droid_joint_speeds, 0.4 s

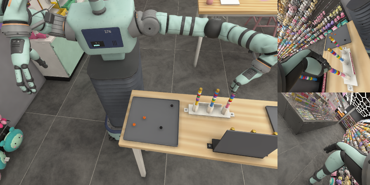R joints 138 56 -89 88 -112 99 -149, 527 -84 1251, 0 0 -100, 100 0 0, 81, tips 13 -10 103, 18 89 104, 3 90 105. L joints 14 85 14 63 155 -120 -37, 396 592 990, 1 0 -100, -50 86 -1, 0, tips 21 -36 103, 21 -48 105, 4 -46 105. Torso joints 216. Base. Camera 866 248 1592, -62 -9 -78, -3 100 -9

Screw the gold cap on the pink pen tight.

[0.00, 0.00, 0.00, 0.01, 0.00, 0.00, 0.00, 0.00, 0.000, 0.000, 0.000, 0.000, 0.000, 0.000, 0.000, 0.000, 0.000, -0.51, -0.04, 0.46, 0.35, -0.38, 0.56, 0.32, 1.00, -0.001, 0.025, 0.008, 0.002, -0.016, 0.004, 0.001, -0.016, 0.004, 0.000, 0.000, 0.000, 0.000]
